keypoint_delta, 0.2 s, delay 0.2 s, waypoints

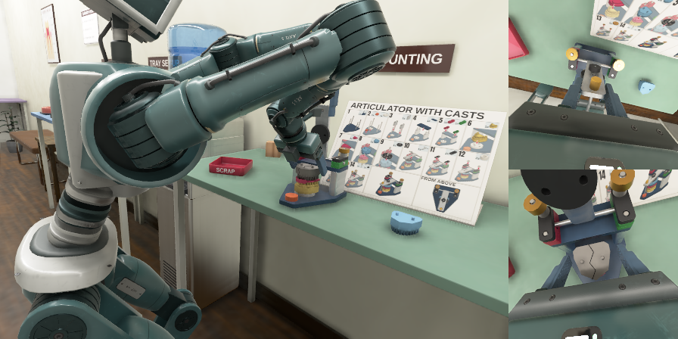R 156 221 812, 42 76 49, 76 0 -65, 84. L 194 72 861, -1 100 -1, 76 0 -65, 40. Base. Camera 313, 1 28 96, 100 -4 0

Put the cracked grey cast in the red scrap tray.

R506505507499499499499501499 L499501499499500505506500500 B500500500
